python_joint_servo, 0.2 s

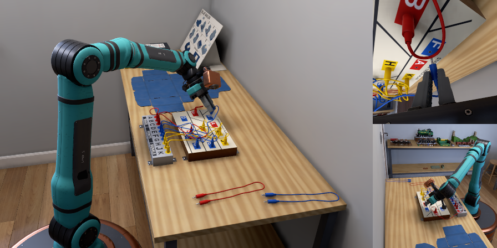R joints -28 7 105 -42 73 103, 699 182 890, 32 -56 -77, 87 50 0, 11. Camera 20 -981 1604, 37 78 -51, 90 -43 1
arm.servo_j([-0.496, 0.119, 1.830, -0.739, 1.266, 1.804])
arm.gripper.move(0.011)

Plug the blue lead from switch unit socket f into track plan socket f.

arm.servo_j([-0.496, 0.120, 1.838, -0.741, 1.259, 1.810])
arm.gripper.move(0.000)
